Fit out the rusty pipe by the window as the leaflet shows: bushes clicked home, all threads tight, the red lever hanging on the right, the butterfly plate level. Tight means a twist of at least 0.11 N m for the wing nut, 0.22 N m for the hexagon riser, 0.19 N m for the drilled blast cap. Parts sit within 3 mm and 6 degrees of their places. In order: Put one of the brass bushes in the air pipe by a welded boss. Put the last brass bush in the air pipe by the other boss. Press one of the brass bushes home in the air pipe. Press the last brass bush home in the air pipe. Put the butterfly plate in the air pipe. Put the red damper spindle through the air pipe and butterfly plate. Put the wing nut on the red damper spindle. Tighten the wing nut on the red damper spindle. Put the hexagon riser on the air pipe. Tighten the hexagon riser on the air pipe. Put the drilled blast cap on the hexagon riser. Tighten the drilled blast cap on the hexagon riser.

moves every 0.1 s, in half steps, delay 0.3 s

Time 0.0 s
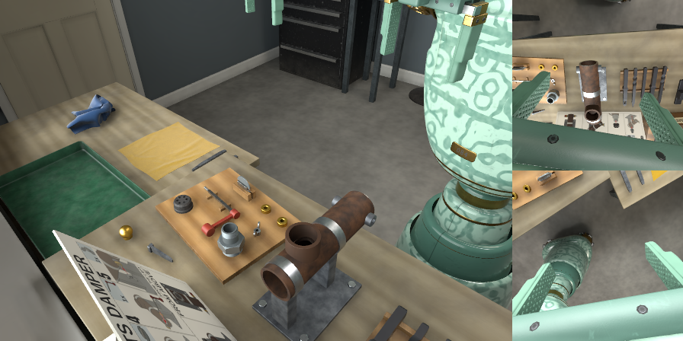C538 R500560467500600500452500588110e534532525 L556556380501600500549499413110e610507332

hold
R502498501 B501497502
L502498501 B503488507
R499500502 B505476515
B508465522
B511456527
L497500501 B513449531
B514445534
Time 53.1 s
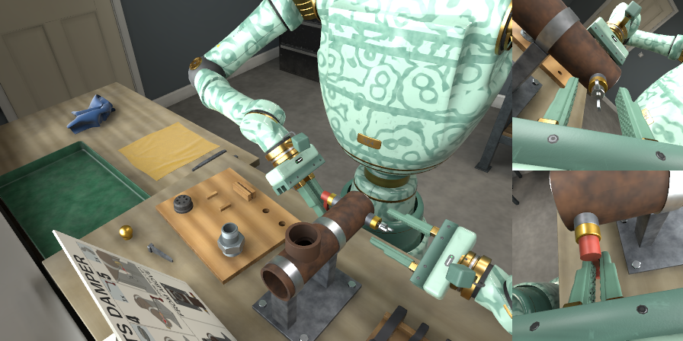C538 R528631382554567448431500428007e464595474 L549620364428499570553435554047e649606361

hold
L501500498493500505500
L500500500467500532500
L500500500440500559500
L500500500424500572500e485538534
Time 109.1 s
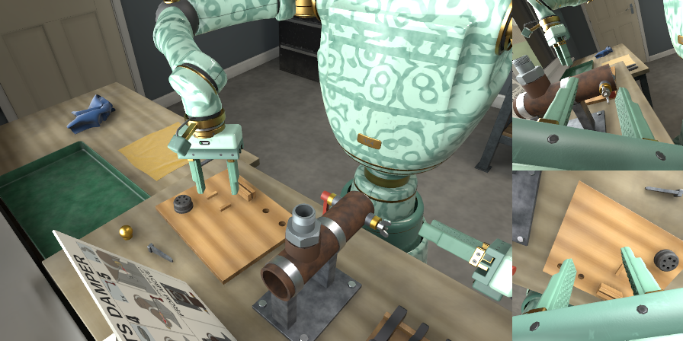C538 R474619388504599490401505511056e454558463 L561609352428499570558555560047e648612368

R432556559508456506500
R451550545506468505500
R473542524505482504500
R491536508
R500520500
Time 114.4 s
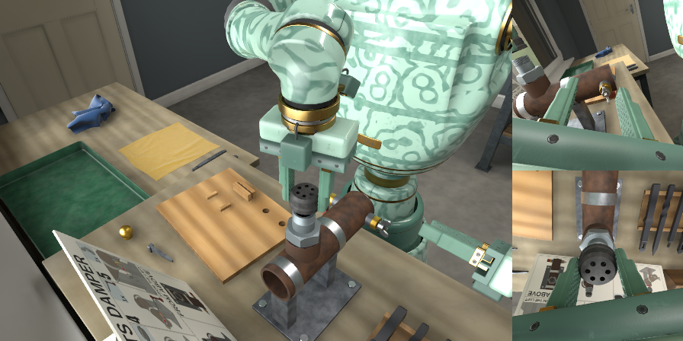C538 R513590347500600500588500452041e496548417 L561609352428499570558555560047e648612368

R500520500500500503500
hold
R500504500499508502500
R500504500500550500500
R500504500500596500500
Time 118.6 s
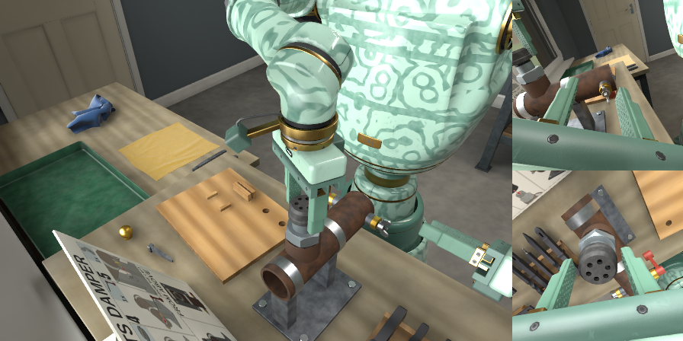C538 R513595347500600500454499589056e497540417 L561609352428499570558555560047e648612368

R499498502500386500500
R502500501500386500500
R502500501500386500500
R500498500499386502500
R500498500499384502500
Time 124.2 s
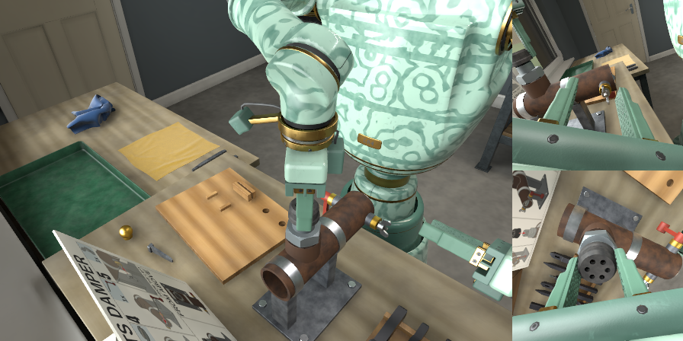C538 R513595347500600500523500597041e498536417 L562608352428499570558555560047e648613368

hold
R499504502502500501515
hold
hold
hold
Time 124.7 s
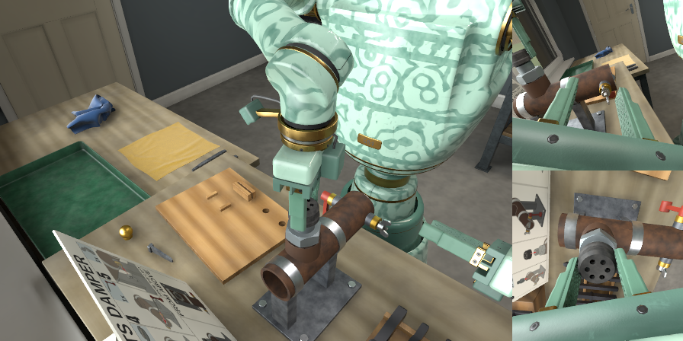C538 R513595346500600500541500591041e499535417 L561609352428499570558555560047e648613368

R502500501500474500500
R502500501500430500500
R500500500500400500500e493514502
R500500500500388500500
R502500501500386500500
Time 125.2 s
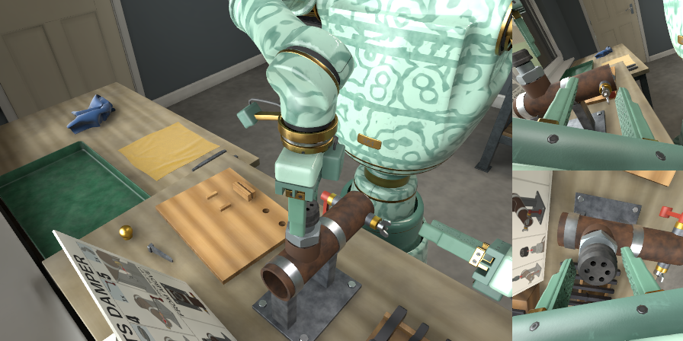C538 R513596347500600501529500596056e499536417 L561608352428499570558555560047e648613368

R502500501500388500500
R500498500500388500500
R500498500500388500500
R500500500500388500500
R500500500500388500500
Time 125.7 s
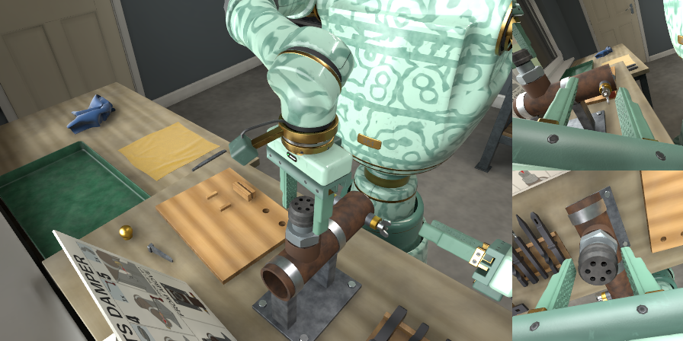C538 R513596347499600500435499576056e497541417 L561609352428499570558555560047e648613368

R500498500500388500500e501512498
R502498501502388501500
R502498501500388503500
R502500501500388500500
R499500502500388500500
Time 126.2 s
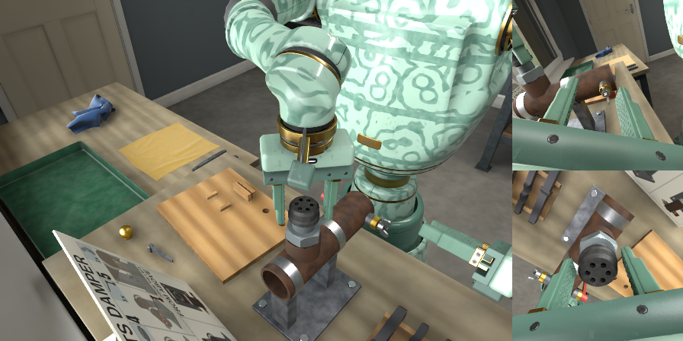C538 R513596346500600500404500474056e497547416 L561609352428499570558555560047e648613368

R499500502500388500500
R500498500499388502500
R502500501500388500500
R502498501500386500500
R500500500499388502500
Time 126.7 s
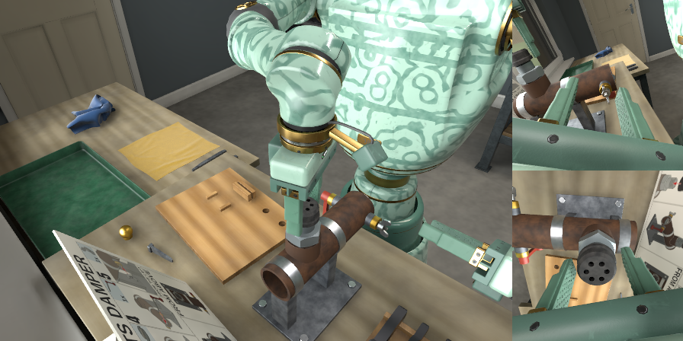C538 R512596347500600500463500407056e497551416 L561609352428499570558555560047e648613368

R500498500499388502500
R502500501500388500500
R500498500500400500500
R500500500500422500500
R500498500499450502500
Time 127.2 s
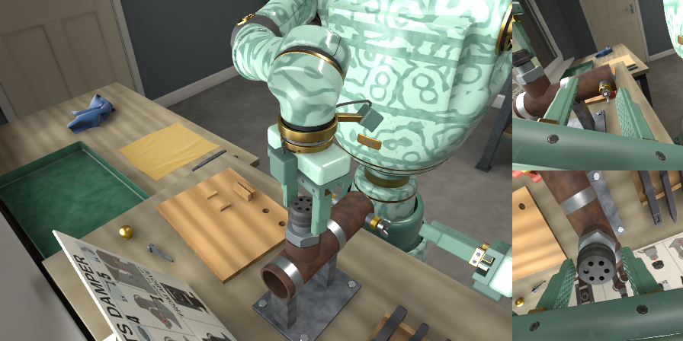C538 R513596347500600500560500420056e498556416 L561609352428499570558555560047e648613368

R502500501499478502500
hold
hold
hold
R499498502500500500460
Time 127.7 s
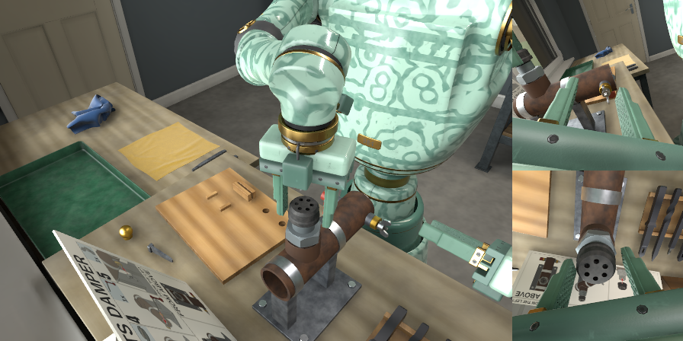C538 R513596346499600500591501459056e500558415 L561609352428499570558555560047e648613368

R499498502500500500460
R502498501500500500460
hold
R502498501500526500500
R502498501501572498500
R502500501501604498500
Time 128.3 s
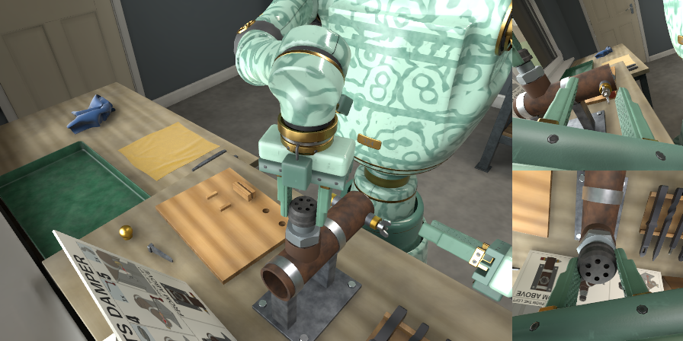C538 R512596347499600500591501459041e500558415 L561609352428499570558555560047e648613368

R503500500498616499500
R503500500498618499500
R503500500498618499500
R503500500498618499500
R504500498498618499500e494474501
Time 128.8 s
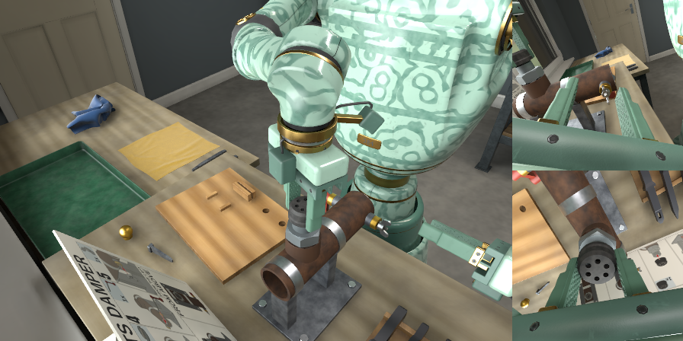C538 R512596347499600501538501407041e498556416 L561609352428499570558555560047e648613368

R504500498498618499500
R504500498498618499500
R504502498497618500500
R503502497497618500500
R503502497497618500500
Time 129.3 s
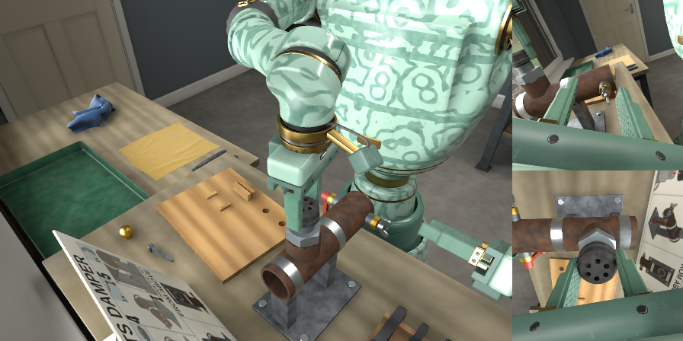C538 R512596347499600501437500423041e497550416 L561608353428499570558555560047e648613368

R503502497497618500500
R501502496499618502500
R501502496499618502500
R500502497499618502500
R500502497499618502500
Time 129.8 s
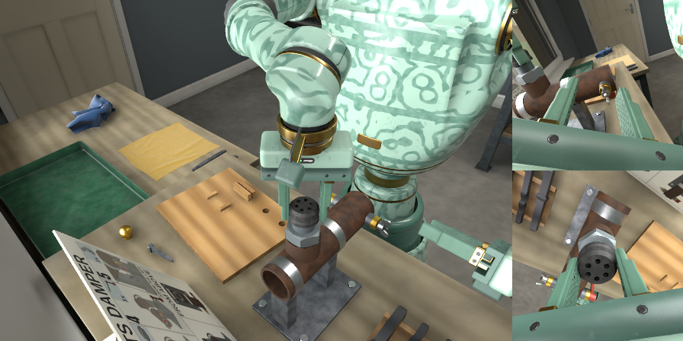C538 R513596347500600501404500529041e497544417 L561608352428499570558555560047e648613368

R500504497499618502500
R498504499500618503500
R498504499500618503500e511476499
R498504499500618503500
R497504500500592503500
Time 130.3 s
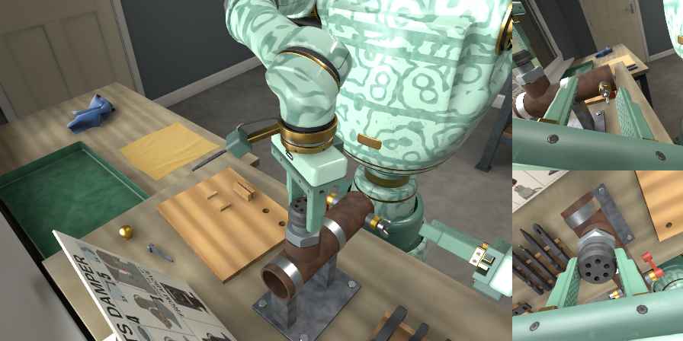C538 R513596347500600500469500595041e497541417 L561608352428499570558555560047e648613368

R497504500500546503500
hold
hold
R499504502502500501515
hold
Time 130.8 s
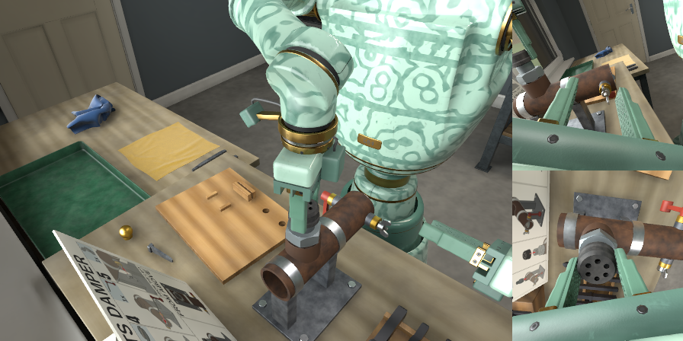C538 R513596346500600500542500591041e498536417 L561609352428499570558555560047e648613368

hold
hold
R500498500499492502500
R500498500500454500500
R500498500500412500500
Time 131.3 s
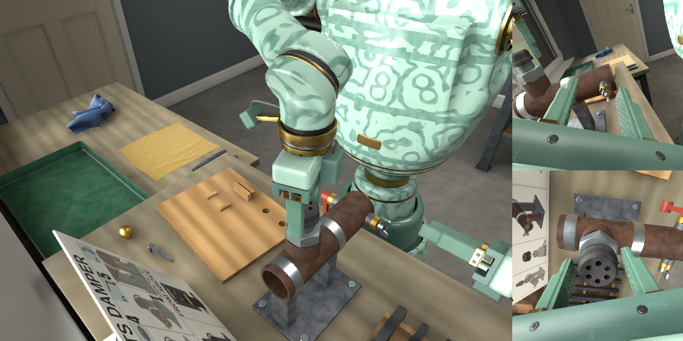C538 R513597346500600500542500591056e499536417 L561609352428499570558555560047e648613368

R502498501500392500500
R502498501500388500500e496514499
R502498501500388500500
R500498500500388500500
R500500500500388500500
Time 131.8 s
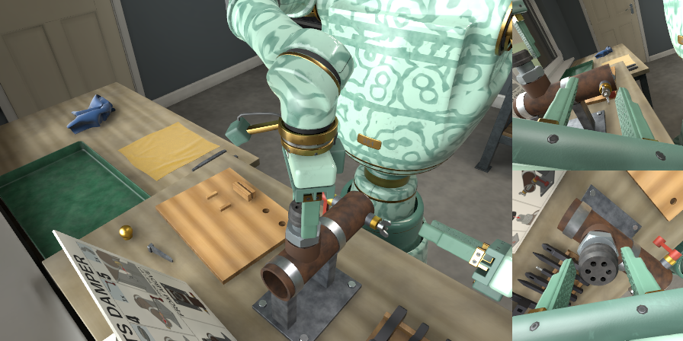C538 R513596346500600500481500598056e498539417 L561609352428499570558555560047e648613368

R500500500500388500500
R502498501500388500500
R502498501502388501500
R500500500502388501500
R500500500500388500500
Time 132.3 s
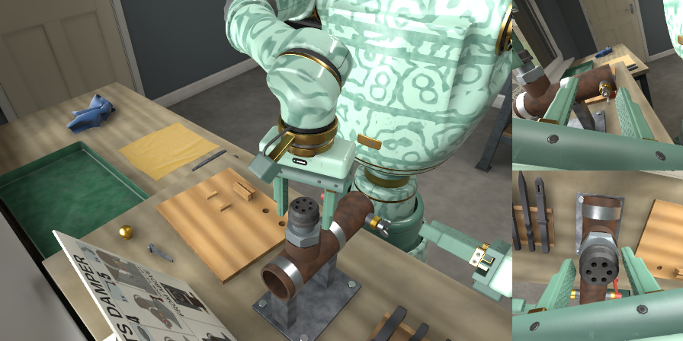C538 R513596346500600500406500535056e497544417 L561609352428499570558555560047e648613368

R502500501500388500500e500512500
R500498503499388502500
R502498501499386502500
R500498500500388500500
R500500500500388500500
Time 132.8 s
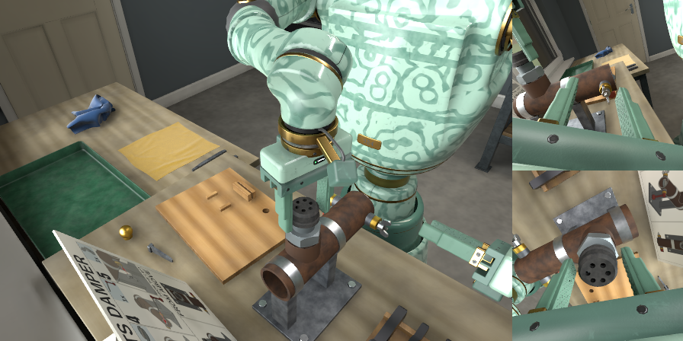C538 R513596346499600500428500430056e497549416 L561609352428499570558555560047e648613368

R500500500500388500500
R502498501500386500500
R502498501499388502500
R500500500499388502500
R500500500499392502500
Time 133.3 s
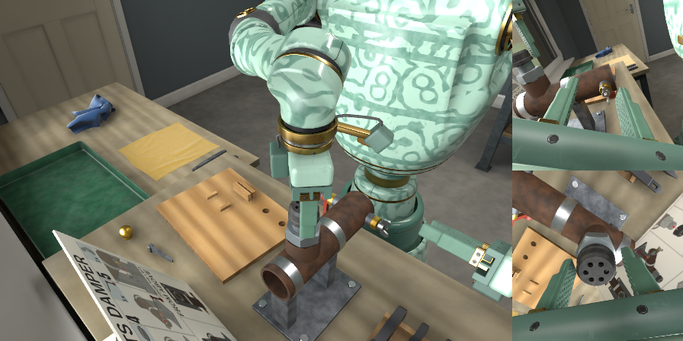C538 R513596346500600500512500401056e498554416 L561609352428499570558555560047e648613368

R500500500500410500500
R499498502502434501500
R500498503500464500500
hold
R500500500
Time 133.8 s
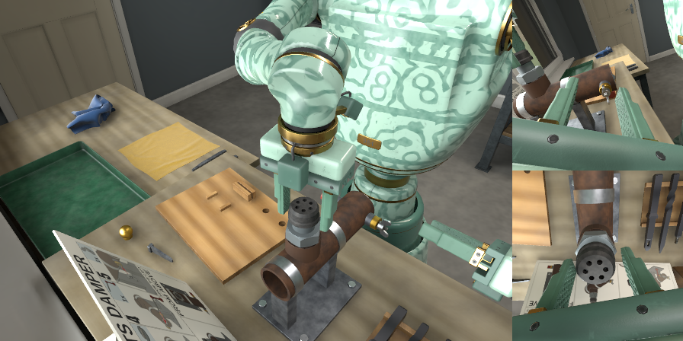C538 R513596346500600500586500450056e499558415 L561609352428499570558555560047e648613368

hold
hold
R500498503500500500460
R499498502500500500460
R500500500500500500460
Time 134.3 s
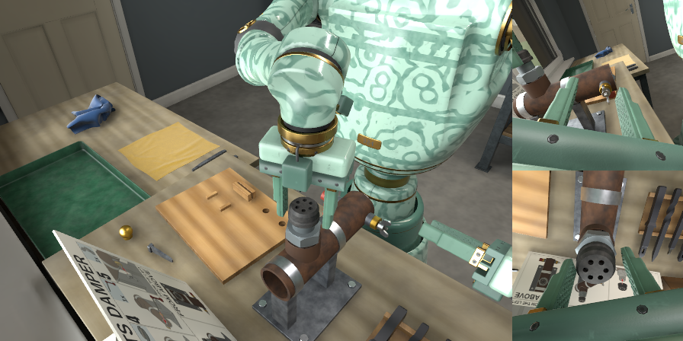C538 R513596346500600500591500459056e500558415 L561609352428499570558555560047e648613368

R503500500500500500490
R503500500500508500490
R503500500500546500490
R503500500500588500500
R503500500500608500500
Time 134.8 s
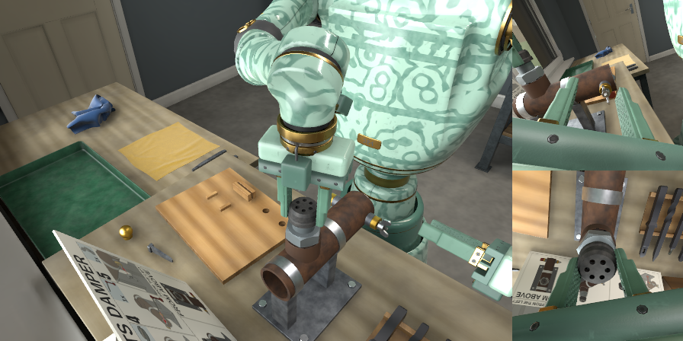C538 R512596347500600500590501457041e500558415 L561609352428499570558555560047e648613368

R503500500500612500500
R504500498500614500500
R504502498500614500500
R504502498498614499500
R504502498498614499500
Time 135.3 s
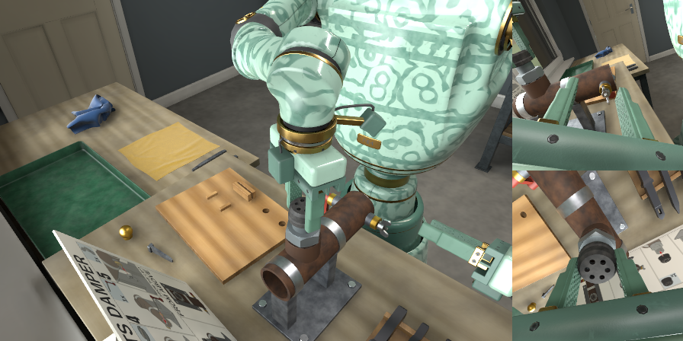C538 R512596347499600500532501405041e498555416 L561608352428499570558555560047e648613368

R504502498500614500500
R505502497498614499500
R505502497498614499500e497476500
R504502495498614499500
R504502495498614499500
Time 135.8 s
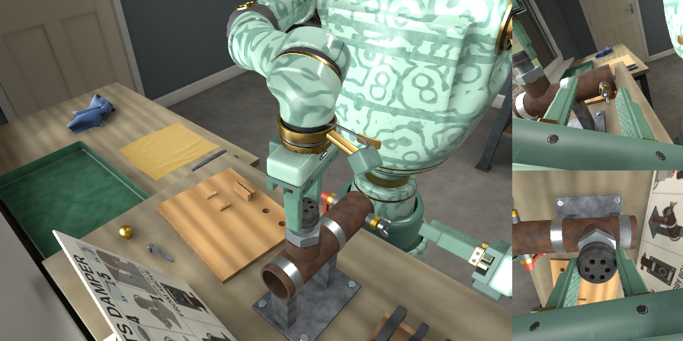C538 R512596347499600501436500424041e497551416 L561608353428499570558555560047e648613368

R504502495499614502500
R503504497497614500500
R503504497497614500500
R501504496499614502500
R501504496499614502500
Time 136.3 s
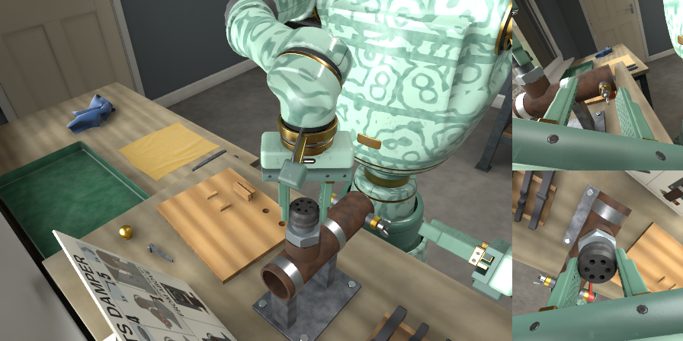C538 R513596347500600501401499515041e497546416 L561608353428499570558555560047e648613368

R501504496499614502500
R500504497499610502500
R500504497499590502500
R500504497499566502500e506486499
R498504499499546502500
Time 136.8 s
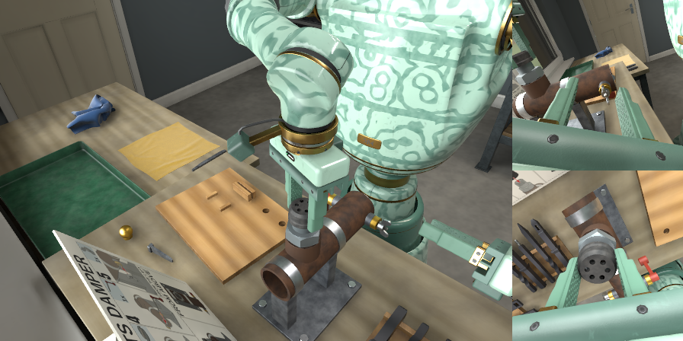C538 R513596347500600501461499592041e497541417 L561608352428499570558555560047e648613368

R498504499499532502500
R498504499500520500500
hold
R498504499500508500500
hold
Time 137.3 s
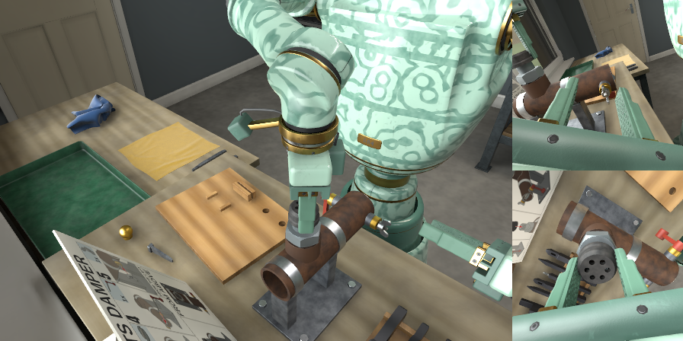C538 R513596347500600500504500600042e498538417 L561609352428499570558555560047e648613368

R500504500500506500514
hold
hold
hold
R502494501
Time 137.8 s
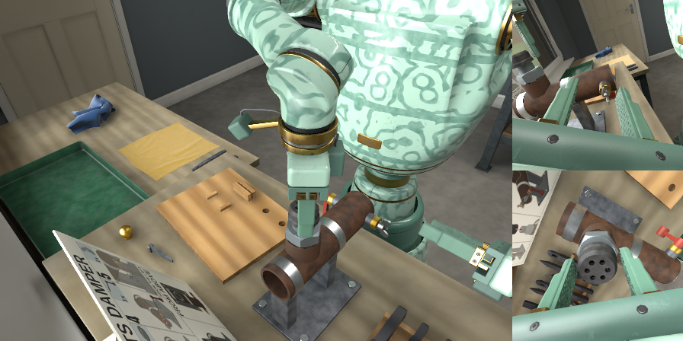C538 R513597346500600500508500600056e498538417 L561609352428499570558555560047e648613368

R500470500
R499446504
R497440526
R493450551
R486460576
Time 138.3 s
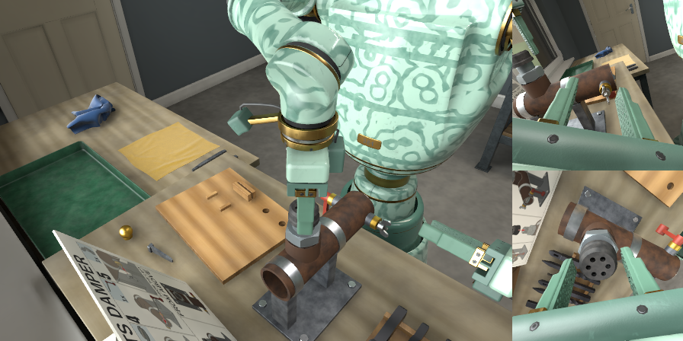C538 R513593346500600500509500600056e498537417 L561609352428499570558555560047e648613368

R483468589
R483478579
R488486557503500500500
R495494529
R498498512
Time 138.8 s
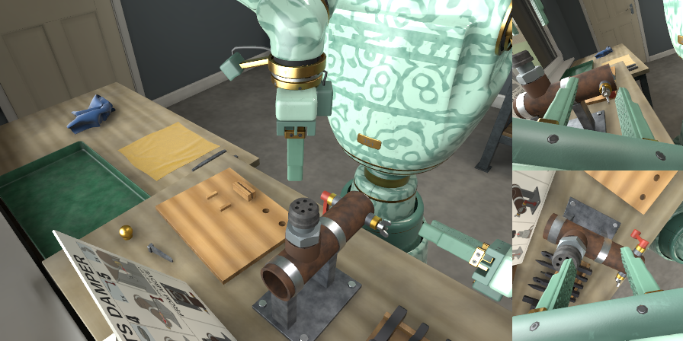C538 R510582362500600499509501600056e485525428 L561609352428499570558555560047e648613368

R500500503
hold
hold
hold
hold
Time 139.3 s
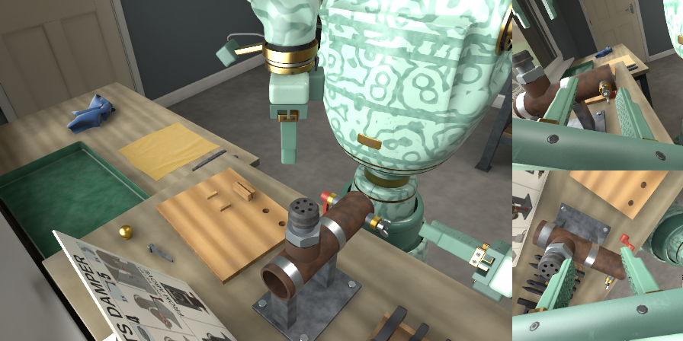C538 R509581368500600500509500600056e480522434 L561609352428499570558555560047e648613368

hold
hold
hold
hold
hold
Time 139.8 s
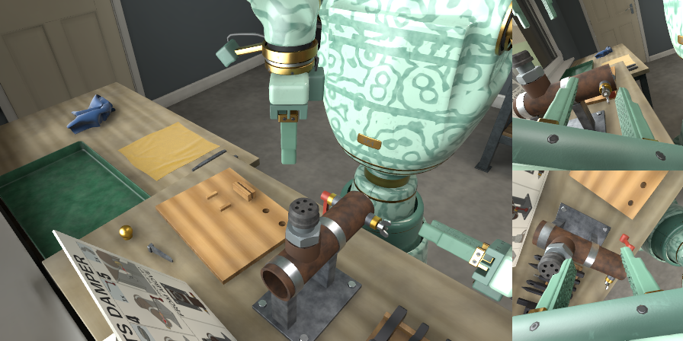C538 R509581368500600501509500600056e480522433 L561609352428499570558555560047e648613368

hold
hold
hold
hold
hold
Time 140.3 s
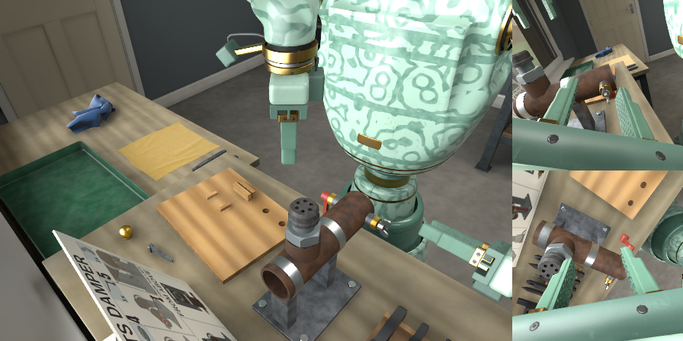C538 R509581368500600501509500600056e480522433 L561609352428499570558555560047e648613368

done
